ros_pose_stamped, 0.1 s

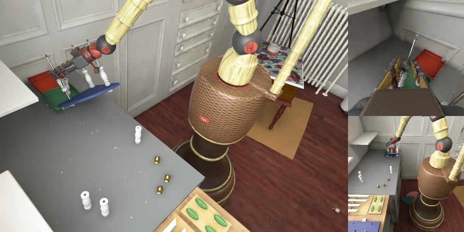R 622 -575 933, 61 -56 -56, -69 -72 -5, 30. Base. Camera 994 367 1628, -59 -41 -70, -67 73 14
pose: {position: {x: 0.6223, y: -0.5752, z: 0.9334}, orientation: {x: 0.815, y: -0.342, z: 0.441, w: 0.156}}
gripper: {position: 0.0299}
base: {forward: 0.0000, left: 0.0000, turn_left: 0.000}

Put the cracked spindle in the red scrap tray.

pose: {position: {x: 0.6123, y: -0.6329, z: 0.9067}, orientation: {x: 0.803, y: -0.354, z: 0.440, w: 0.188}}
gripper: {position: 0.0000}
base: {forward: -0.0001, left: -0.0001, turn_left: 0.000}
